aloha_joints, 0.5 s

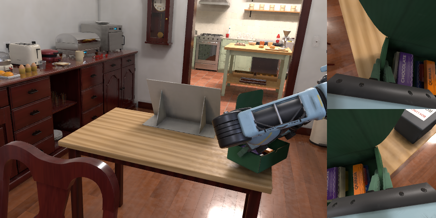R joints 89 30 -109 122 23 -85 106, 421 -95 85, 58 0 -81, 0 -100 -1, 9. L joints 78 38 -98 125 18 -85 95, 422 131 83, 58 1 -81, 0 -100 -1, 9. Torso joints 460. Base. Camera -172 1098 619, 72 -62 -32, -64 -76 5
[1.366, 0.660, -1.711, 2.180, 0.312, -1.490, 1.654, 0.08, 1.546, 0.515, -1.898, 2.137, 0.394, -1.479, 1.848, 0.08, 0.460, 0.000, 0.000, 0.000]

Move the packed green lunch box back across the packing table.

[1.367, 0.657, -1.711, 2.177, 0.312, -1.498, 1.655, 0.00, 1.547, 0.516, -1.898, 2.137, 0.395, -1.480, 1.847, 0.00, 0.460, 0.027, -0.086, 0.142]
